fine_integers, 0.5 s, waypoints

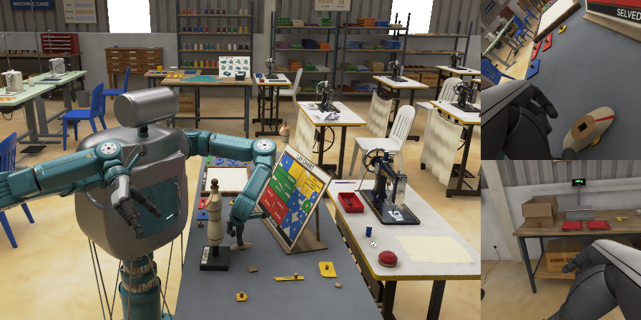R 487 -315 358, 65 30 -70, 44 -90 3, 63, tips 15 -6 125, 15 100 126, 6 44 74. L 362 183 32, 0 0 -100, 88 -47 0, 31, tips 15 -16 107, 16 -78 108, 6 -44 74. Base. Camera 1258 -914 854, -59 74 -33, 78 63 1
48733,-31451,35796,-26922,-6456,-11365,6272,1516,-595,12481,1495,9981,12557,643,4373,7376,36178,18348,3198,26889,16235,42,3054,1547,-1551,10728,1577,-7846,10789,636,-4363,7442,0,0,0

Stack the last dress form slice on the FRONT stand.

48742,-31451,35791,-26924,-6454,-11363,6277,1521,-600,12482,1496,9939,12583,645,4334,7300,36723,19729,-69,27086,15959,-2,3035,1557,-1530,10725,1551,-7848,10780,650,-4365,7475,-1,-28,1
